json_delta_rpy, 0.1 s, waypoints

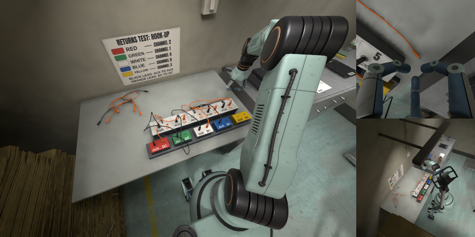R 469 -311 964, 0 0 -100, 26 -97 0, 24, tips 0 -20 132, 17 10 132, -17 9 133. Base. Camera 39 189 1503, 51 -17 -85, -31 -95 0

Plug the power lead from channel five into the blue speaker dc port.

{"arm": {"position": {"x": 0.6, "y": 7.0, "z": -27.6}, "thumb": {"thumb_x": 0.0, "thumb_y": -0.4, "thumb_z": 0.9}, "index": {"index_x": -0.1, "index_y": 0.3, "index_z": 0.2}, "middle": {"middle_x": -0.3, "middle_y": 0.1, "middle_z": 0.2}}, "base": {"forward": -0.1, "left": -0.3, "turn_left": 0.0}}
